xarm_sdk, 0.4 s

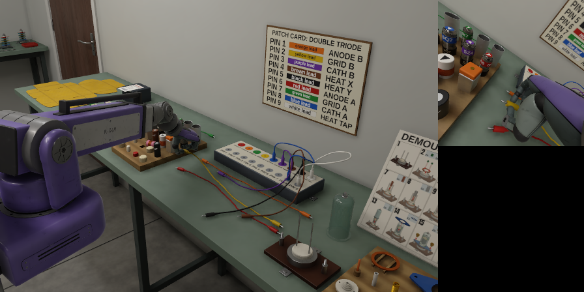R 655 146 57, 4 10 -99, 97 -22 2, 0, tips 18 37 103, 19 60 104, 7 34 78, -9 30 70, -17 31 62. Base. Camera -275 -760 708, 70 57 -43, 63 -78 1
arm.set_servo_cartesian([655.2, 145.7, 56.9, 179.1, -6.4, 77.2])
arm.set_gripper_position(0)
arm.move_thumb(18.0, 36.5, 103.4)
arm.move_index(18.8, 59.6, 103.7)
arm.move_middle(6.8, 33.6, 77.7)
arm.move_ring(-8.5, 29.5, 69.7)
arm.move_little(-17.4, 30.9, 61.9)
base.move(0.0, 0.0, 0.0)

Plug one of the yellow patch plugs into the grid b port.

arm.set_servo_cartesian([703.4, 104.4, 141.6, 162.8, 8.7, 89.1])
arm.move_thumb(18.0, 39.0, 102.4)
arm.move_index(19.8, 55.6, 101.7)
arm.move_middle(6.8, 32.6, 74.6)
arm.move_ring(-8.4, 29.5, 66.2)
arm.move_little(-16.3, 30.9, 60.9)
base.move(-0.1, -0.1, 0.0)
